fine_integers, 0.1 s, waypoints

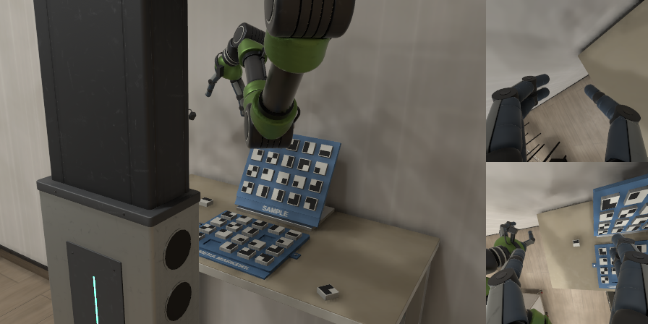R 589 255 335, 27 21 -94, -8 -97 -23, 126, tips 0 -75 145, 12 74 146, -12 74 146. L 653 507 144, 52 26 -82, -55 -63 -55, 53, tips 0 36 146, 12 -35 147, -12 -35 147. Base. Camera -629 -540 632, 81 49 -32, 52 -85 3
58937,25519,33496,-28879,1611,-3796,12610,0,-7519,14520,1152,7413,14645,-1151,7380,14641,65268,50673,14430,-24277,9957,-5551,5335,0,3587,14596,1152,-3458,14696,-1152,-3458,14697,0,0,0

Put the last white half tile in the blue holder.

61971,30649,42020,-29012,1693,-3495,12610,0,-7487,14507,1152,7403,14653,-1151,7370,14649,65759,49454,15267,-19662,15138,-5677,3860,0,2454,14359,1152,-2590,14577,-1152,-2589,14577,-20,-2,-7
